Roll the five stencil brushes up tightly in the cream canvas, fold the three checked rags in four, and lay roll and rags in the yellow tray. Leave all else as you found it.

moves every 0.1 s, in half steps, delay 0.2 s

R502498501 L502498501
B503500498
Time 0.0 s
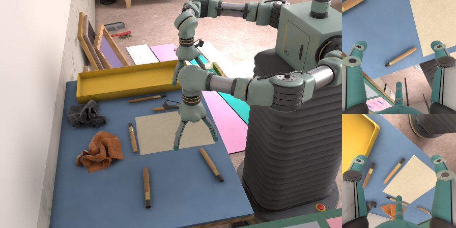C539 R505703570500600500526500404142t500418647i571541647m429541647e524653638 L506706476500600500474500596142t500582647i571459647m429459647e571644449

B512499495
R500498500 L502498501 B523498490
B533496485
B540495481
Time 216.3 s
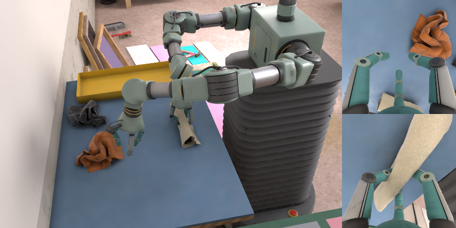C539 R499731527500600500598500518024t500480647i517507646m482511647e495653595 L447714474477597496407479531049t500532647i528484646m472484646e527640455

R502488501
hold
hold
hold
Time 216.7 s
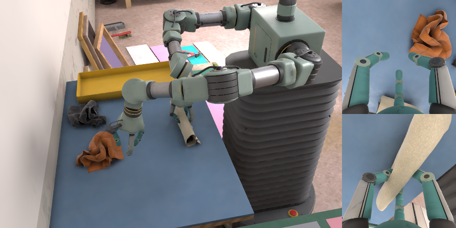C539 R499729527501600500598499518023t500481647i517507647m482512647e495652595 L447714474477597496407479531049t500532647i528484646m472484646e527640455

R502490505
R501484507502500501500
R499474511
R498468517
R498468529
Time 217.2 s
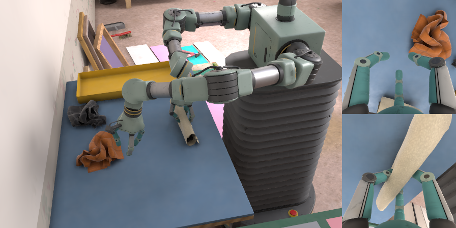C539 R499728527500600500598500518024t500481647i517507647m482512647e495651595 L447714474477597496407479531049t500532647i528484646m472484646e527640455

R498474538
R498484545
R496492548
R495496550
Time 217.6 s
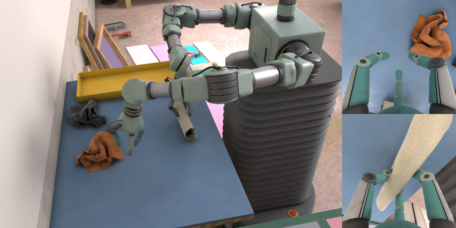C539 R498723531500600501598500518024t500481647i517507647m482512647e495647599 L447714474477597496407479531049t500532647i528484646m472484646e527640455

R495496550
R497496551
R497496551
R497496551
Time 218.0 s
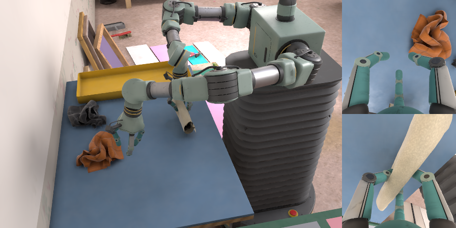C539 R497723539500600500598500518024t500481647i517507647m482512647e494646607 L447714474477597496407479531049t500532647i528484646m472484646e527640455

R497496551
R498496549
R499498547
R502502542
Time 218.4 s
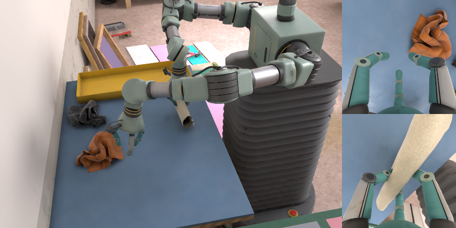C539 R496722548500600500598500518024t500481647i517507647m482512647e494646616 L447714474477597496407479531049t500532647i528484646m472484646e527640455

R505504537
R505504528
R505502521
R504500514
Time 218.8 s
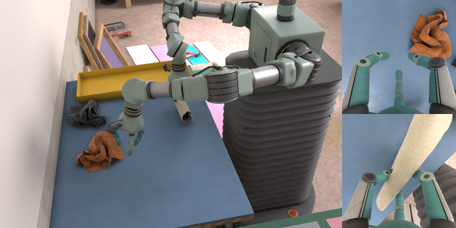C539 R496723556500600500598500518024t500481647i517507647m482512647e495646624 L447714474477597496407479531049t500532647i528484646m472484646e527640455

hold
hold
hold
hold
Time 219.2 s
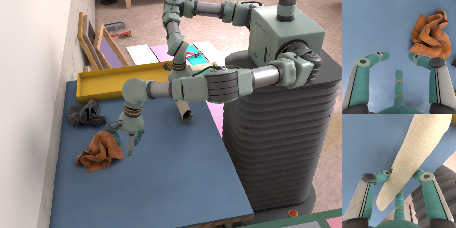C539 R497724559500600501598500518024t500481647i517507647m482512647e496646626 L447714474477597496407479531049t500532647i528484646m472484646e527640455

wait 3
R503500499
R504502500
R506508501
R510510503
R512514502
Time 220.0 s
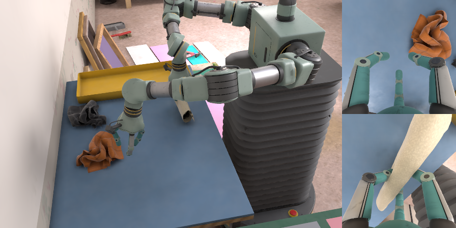C539 R497724559500600501598500518024t500481647i517507647m482512647e496646626 L447714475477597496407479531049t500532647i528484646m472484646e527640455

R514514503497498501500
R517512502
R519508503
R520506504
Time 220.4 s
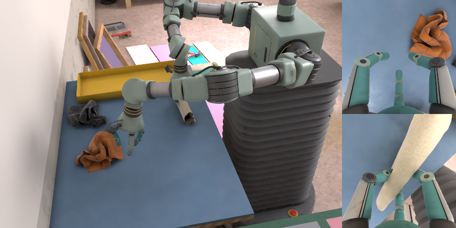C539 R498727559500600500598500519024t500481647i517507647m482512647e495648626 L447714474477597496407479531049t500532647i528484646m472484646e527640455

R522504505
R523504504
R523504504
R523506504
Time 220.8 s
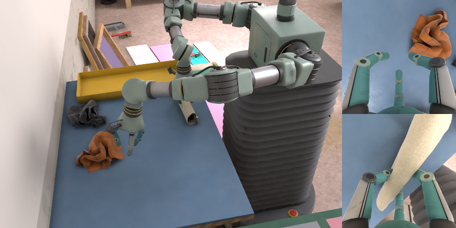C539 R502729559500600500598500519024t500481647i517507647m482512647e495650627 L447714474477597496407479531049t500532647i528484646m472484646e527640455

R522506505
R522506505
R520508504
R516510504
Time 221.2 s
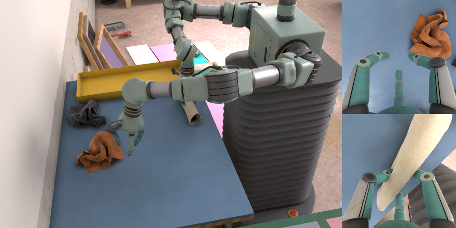C539 R505730560500600500598500519023t500481647i517507647m482512647e495651626 L447714474477597496407479531049t500532647i528484646m472484646e527640455

R514510503
R510506503
R508504502
hold
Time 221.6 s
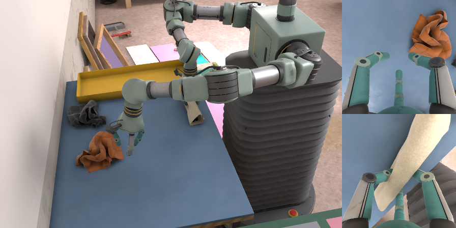C539 R508732560500600500598500519023t500481647i517507647m482512647e495653626 L447714474477597496407479531049t500532647i528484646m472484646e527640455

hold
hold
hold
Rt500491500i506507500m495501500
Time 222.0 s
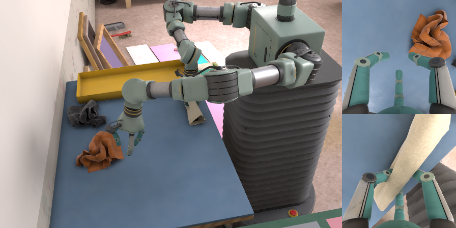C539 R509733560500600500598500519023t500481647i517507647m482512647e495654626 L447714474477597496407479531049t500532647i528484646m472484646e527640455

R502498501t500481499i515513500m485506499
Rt500470498i523517499m476511498
Rt500474498i521513499m479511499
Rt500487500i513507500m488507500
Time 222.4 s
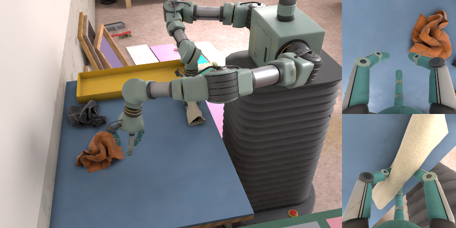C539 R509733560500600500598500519037t500473647i523513647m477514647e495654626 L447714474477597496407479531049t500532647i528484646m472484646e527640455

Rt500498501i505502500
hold
hold
hold
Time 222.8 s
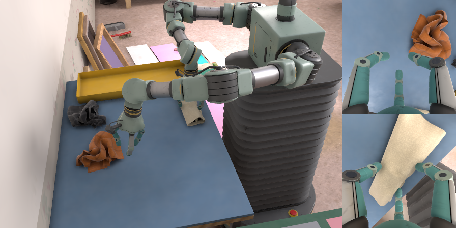C539 R509733560500600500598500519082t500449646i542525646m458524646e495654626 L447714474477597496407479531049t500532647i528484646m472484646e527640455

R502500501
R502500501502502501500
hold
R502500501
